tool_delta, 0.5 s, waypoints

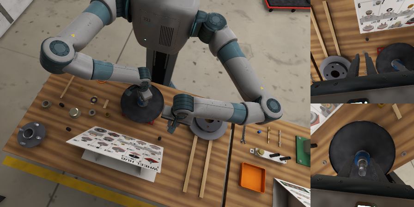R -15 946 426, 0 100 0, -48 0 88, 55. L 137 842 247, 0 100 0, -96 0 29, 20. Base. Camera 1044, 6 92 39, 100 -6 0

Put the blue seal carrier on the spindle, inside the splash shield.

R499499518500500500490 L500500500500500500500 B500500500
